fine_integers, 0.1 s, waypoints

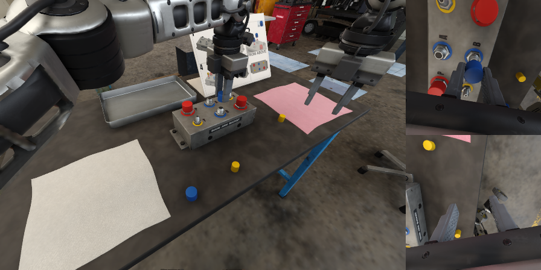R 444 -291 168, 0 0 -100, -64 -77 0, 50. L 534 -57 140, 0 0 -100, -87 -50 0, 26. Base. Head 0 45. Camera 121 0 383, 71 0 -71, 0 -100 0
44429,-29106,16803,-29509,10739,-45,5031,53398,-5735,13965,-27185,15733,11,2635,0,0,0,-3,7837

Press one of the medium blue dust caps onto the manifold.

44411,-29088,16770,-29482,10716,-42,5031,53264,-5650,9912,-27225,15751,54,0,48,-11,-5,-29,7805
